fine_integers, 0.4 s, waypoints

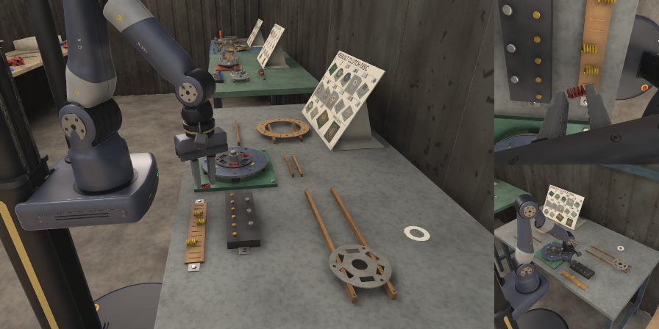R 329 -106 98, 0 0 -100, -93 -37 0, 24. Base. Camera 386 -814 498, 6 89 -46, 100 -8 -3
32908,-10578,9825,26005,-17576,35,2418,0,0,0

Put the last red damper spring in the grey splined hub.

35327,3537,9715,28889,-12576,-78,2017,3,-2,-2
